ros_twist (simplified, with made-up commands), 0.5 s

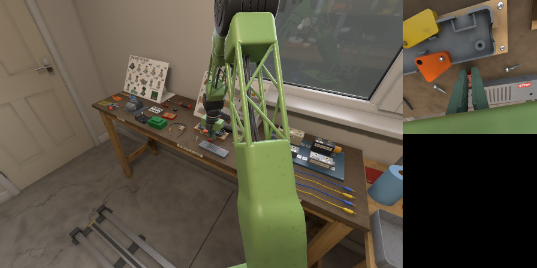R 769 -40 12, 2 -1 -100, -69 -73 -1, 9. Head -12 38. Camera 25 177 652, 77 -16 -61, -21 -98 0

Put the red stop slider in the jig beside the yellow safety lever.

twist: {linear: {x: 0.066, y: -0.079, z: 0.106}, angular: {x: 0.00, y: -0.08, z: -0.02}}
gripper: {position: 0.006}
head: {pan: 0.00, tilt: 0.00}
